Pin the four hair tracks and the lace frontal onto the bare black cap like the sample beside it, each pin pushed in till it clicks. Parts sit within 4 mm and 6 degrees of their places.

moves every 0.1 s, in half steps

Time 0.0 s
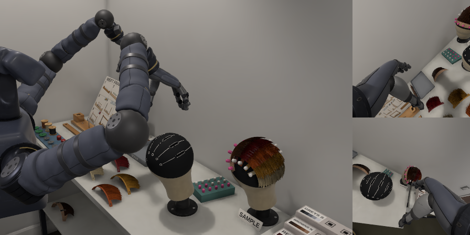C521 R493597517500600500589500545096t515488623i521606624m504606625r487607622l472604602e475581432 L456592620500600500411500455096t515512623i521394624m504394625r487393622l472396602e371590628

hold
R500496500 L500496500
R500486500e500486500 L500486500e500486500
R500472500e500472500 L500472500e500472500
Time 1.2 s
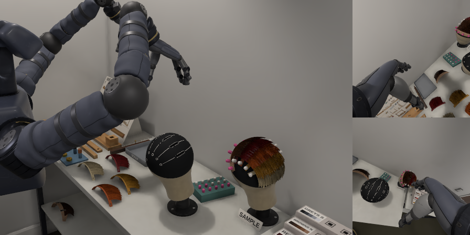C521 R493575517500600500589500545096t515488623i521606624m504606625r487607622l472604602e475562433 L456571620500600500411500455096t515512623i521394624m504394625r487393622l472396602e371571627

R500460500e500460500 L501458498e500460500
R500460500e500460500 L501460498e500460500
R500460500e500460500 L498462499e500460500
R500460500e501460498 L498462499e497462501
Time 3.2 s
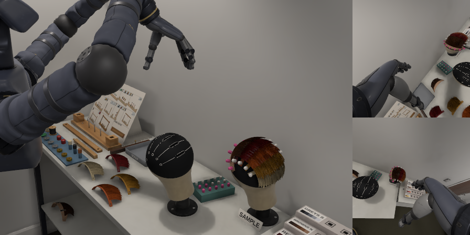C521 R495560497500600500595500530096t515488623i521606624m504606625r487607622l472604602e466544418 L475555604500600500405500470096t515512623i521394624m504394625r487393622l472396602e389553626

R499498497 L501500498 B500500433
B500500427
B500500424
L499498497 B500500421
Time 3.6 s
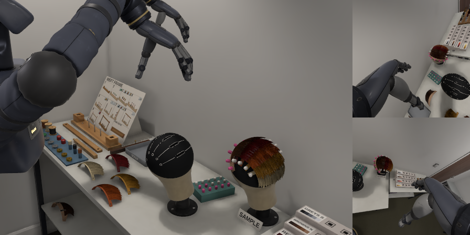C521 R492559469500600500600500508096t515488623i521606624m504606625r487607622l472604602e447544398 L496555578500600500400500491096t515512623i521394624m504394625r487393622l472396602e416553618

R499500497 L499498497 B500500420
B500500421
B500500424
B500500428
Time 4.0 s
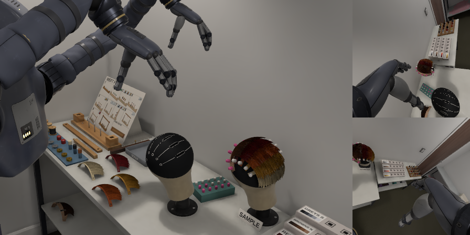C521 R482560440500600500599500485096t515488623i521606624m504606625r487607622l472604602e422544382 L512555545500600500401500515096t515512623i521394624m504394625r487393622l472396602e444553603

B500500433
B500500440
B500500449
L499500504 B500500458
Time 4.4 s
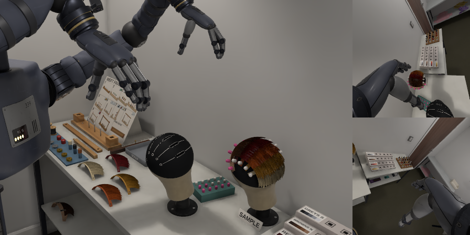C521 R471560421500600500595500468096t515488623i521606624m504606625r487607622l472604602e400544374 L518555520500600500405500532096t515512623i521394624m504394625r487393622l472396602e462553587

R501498503 B500500468
B500500478
R502500505 B500500490
L501500504 B506500498
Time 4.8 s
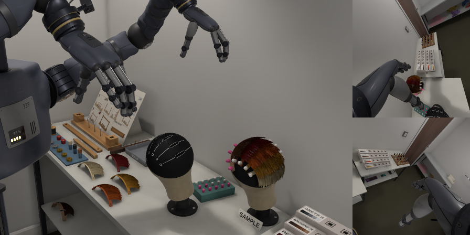C521 R467559416500600500593500463096t515488623i521606624m504606625r487607622l472604602e392544372 L519555512500600500407500537096t515512623i521394624m504394625r487393622l472396602e468553580

B518500501
B534500501
B546500501
B553500500
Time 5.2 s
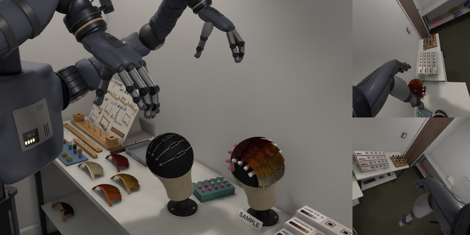C521 R481559411500600500593500463096t515488623i521606624m504606625r487607622l472604602e404544368 L533555507500600500407500537096t515512623i521394624m504394625r487393622l472396602e480553576

B554500500
B550500500
B539500500
B524500500
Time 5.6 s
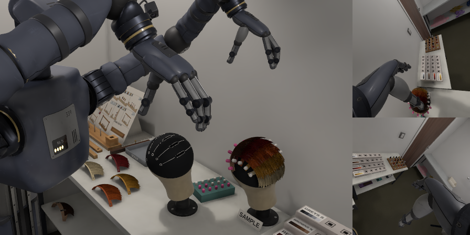C521 R501560403499600500593501463096t515488623i521606624m504606625r487607622l472604602e423544360 L553556499499600500407499537096t515512623i521394624m504394625r487393622l472396602e499553568

B509500502
B501500509
B499500522
L496498505 B499500537
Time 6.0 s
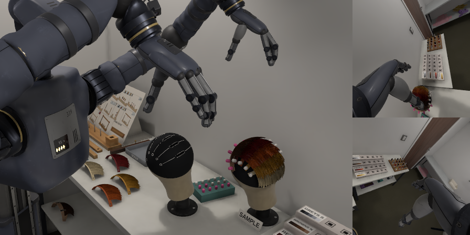C521 R503559407500600500594500467096t515488623i521606624m504606625r487607622l472604602e429544360 L551555505500600500405500533096t515512623i521394624m504394625r487393622l472396602e499553570

R507502505 L504502506 B500500549
R509502505 B500500559
L502500505 B500500566
R497498503 B500500572
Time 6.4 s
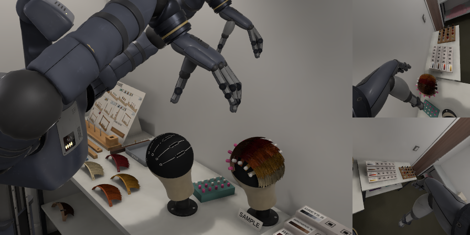C521 R516560427500600500599500485096t515488623i521606624m504606625r487607622l472604602e449544367 L545555533500600500401500515096t515512623i521394624m504394625r487393622l472396602e483553586

B500500575
R497498501 B500500575
B500500572
B500500567
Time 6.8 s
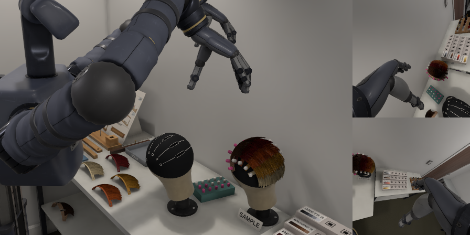C521 R525559455500600500600500507096t515488623i521606624m504606625r487607622l472604602e474544381 L530555564500600500400500493096t515512623i521394624m504394625r487393622l472396602e457553602

B500500559
B500500549
B500500537
R499500496 L501500496 B500500524
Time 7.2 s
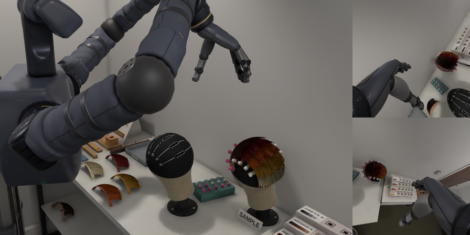C521 R527559471500600500598500520096t515488623i521606624m504606625r487607622l472604602e488544393 L518555580500600500402500480096t515512623i521394624m504394625r487393622l472396602e439553609

R502500494 L502500494 B500500510
R503500492 L505500493
hold
R499500497
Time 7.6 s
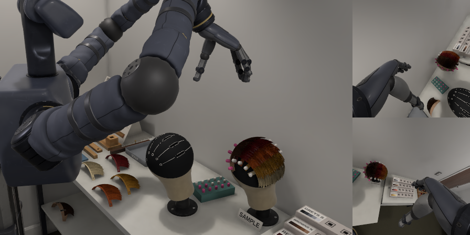C521 R528559472500600500598500521096t515488623i521606624m504606625r487607622l472604602e490544394 L517555581500600500402500478096t515512623i521394624m504394625r487393622l472396602e437553609

hold
hold
hold
hold
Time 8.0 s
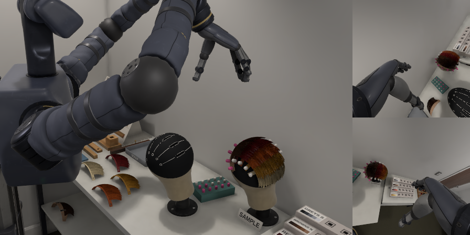C521 R528559472500600500598500521096t515488623i521606624m504606625r487607622l472604602e490544394 L517555581500600500402500478096t515512623i521394624m504394625r487393622l472396602e437553609

hold
hold
Li498500500m500512501r500507501l500501500
Li496500500m500543488r500533498l502518507
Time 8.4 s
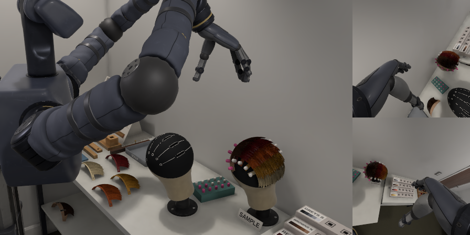C521 R528559472500600500598500521096t515488623i521606624m504606625r487607622l472604602e490544394 L517555581500600500402500478096t515512623i520394624m504402626r488398622l472397603e437553609

Li495500500m501558464r501561474l505549500
Lm502543455r502554453l507562474
Li498500500m502519466r499528452l504542454
Lm501504486r500507473l502515462
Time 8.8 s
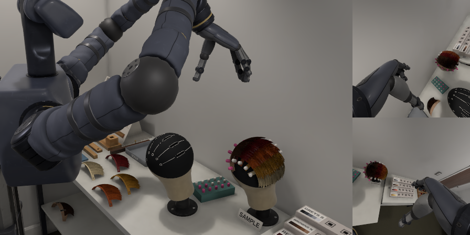C521 R528559472500600500598500521096t515488623i521606624m504606625r487607622l472604602e490544394 L517555581500600500402500478072t515512623i516395624m506456580r489459573l478462571e437553609

Lm500502493r501501489l500499482
Lm500500496l500500494
L496502501t500495501i500504501m500500497r501500497l501500496
L488510504499496502500
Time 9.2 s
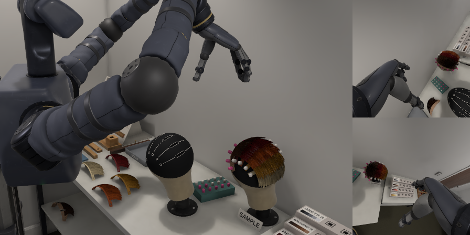C521 R528559472500600500598500521096t515488623i521606624m504606625r487607622l472604602e490544394 L517555581500600500402500478068t515509624i515397625m506456575r490460567l479461560e437553609

L477524511498494506500t500495501i500504501
L465542519497492508500
L454562526495490507500
L447578528495488507500
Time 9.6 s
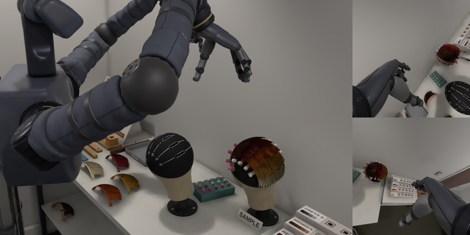C521 R528559472500600500598500521096t515488623i521606624m504606625r487607622l472604602e490544394 L508566585495600497404495472063t515506624i515400625m506456575r490460566l479461560e431559614

L445584529497488508500
L443586528497490508500
L444586527495490507500
L442586526495492507500
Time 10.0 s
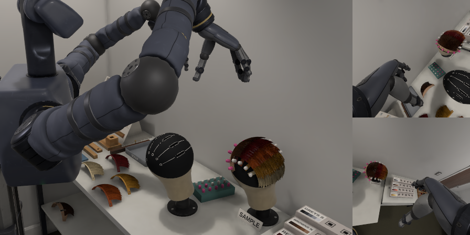C521 R528559472500600500598500521096t515488623i521606624m504606625r487607622l472604602e490544394 L496585591491599494407489464063t515506624i515400625m506456575r490460566l479461560e418570621

L441586528497492508500
L439586527497492508500
L439584527497492508500
L440582525498492506500
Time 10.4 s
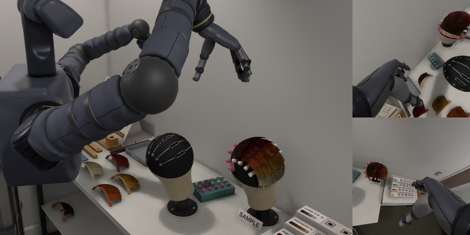C521 R528559472500600500598500521096t515488623i521606624m504606625r487607622l472604602e490544394 L483603597486599492410484459063t515506624i515400625m506456575r490460566l479461560e402581623

L438584525498492506500
L436582526498492506500
Re500500500 L436582526496494505500e416540480
L436582526496494505500e416540474
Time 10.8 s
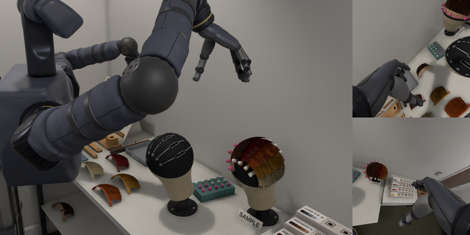C521 R528559472500600500598500521096t515488623i521606624m504606625r487607622l472604602e490544394 L469622603483598489413480455063t515506624i515400625m506456575r490460566l479461560e383590620

L436580526499494504500e418536468
L432580524499494504500e421530461
L432580524498494506500e419526458
L430578524498494506500e425518454
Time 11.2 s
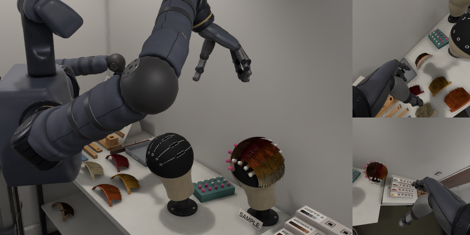C521 R528559472500600500598500521096t515488623i521606624m504606625r487607622l472604602e490544394 L454639608480597486416476451063t515506624i515400625m506456575r490460566l479461560e366597613

L430578524499494504500e431516450
L430578524499494504500e433512448
L428578523499494504500e438506448
L427576525499494504500e446506449
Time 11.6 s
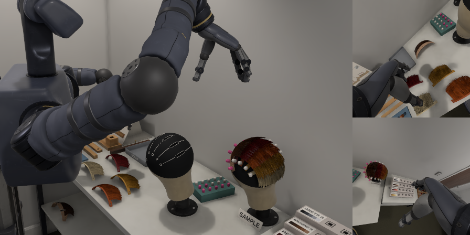C521 R528559472500600500598500521096t515488623i521606624m504606625r487607622l472604602e490544394 L439656613478596484419473448063t515506624i515400625m506456575r490460566l479461560e351599602

L427574525499494504500e454504451
L426576522499494504500e459504454
L426576522499494504500e464502457
L426574522499494504500e474492467
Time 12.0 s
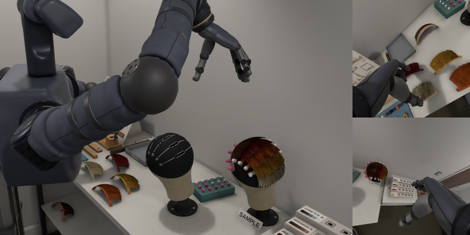C521 R528559472500600500598500521096t515488623i521606624m504606625r487607622l472604602e490544394 L423672619476595482422470445063t515506624i515400625m506456575r490460566l479461560e342600592

L431572520499494504500e485464488
L439566516501494504500e500454506
L453554513501496504500e504474508
L474538508499498502500e501496503
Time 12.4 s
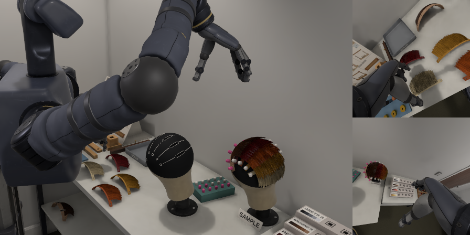C521 R528559472500600500598500521096t515488623i521606624m504606625r487607622l472604602e490544394 L411686622474594480425467442063t515506624i515400625m506456575r490460566l479461560e340593591

L488522504499498502500e502510501
L496508501e500504500
hold
hold
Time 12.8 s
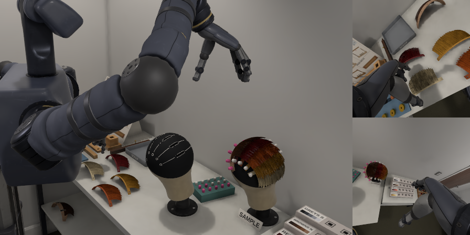C521 R528559472500600500598500521096t515488623i521606624m504606625r487607622l472604602e490544394 L410687622474594480426467442063t515506624i515400625m506456575r490460566l479461560e340594591

hold
hold
L502510501
L502522501
L499540502500498500500
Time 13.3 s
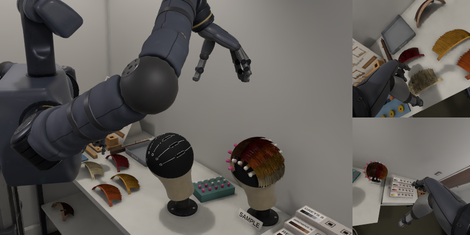C521 R528559472500600500598500521096t515488623i521606624m504606625r487607622l472604602e490544394 L410690622474594480426467442063t515506624i515400625m506456575r490460566l479461560e341595592

L501554503e513530511
L502560501e515534512
L500554500e514530509
L498540499
